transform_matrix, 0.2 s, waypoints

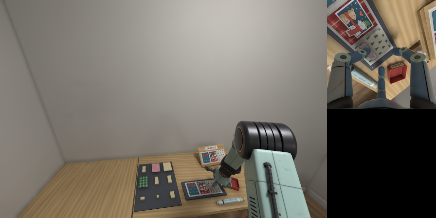R 419 -344 43, 29 -15 -95, 17 -96 21, 58, tips 0 -37 146, 32 18 147, -32 18 147. Base. Camera 57 175 739, 87 -35 -34, -37 -93 0
matrix: 0.942 0.171 0.289 0.419 0.221 -0.963 -0.151 -0.344 0.252 0.206 -0.945 0.043; gripper: 0.058; thumb: 0.000 -0.037 0.146; index: 0.032 0.018 0.147; middle: -0.032 0.018 0.147
base: 0.000 0.000 0.000

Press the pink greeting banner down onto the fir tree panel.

matrix: 0.943 0.180 0.281 0.417 0.235 -0.956 -0.178 -0.354 0.237 0.234 -0.943 0.038; middle: -0.032 0.019 0.147
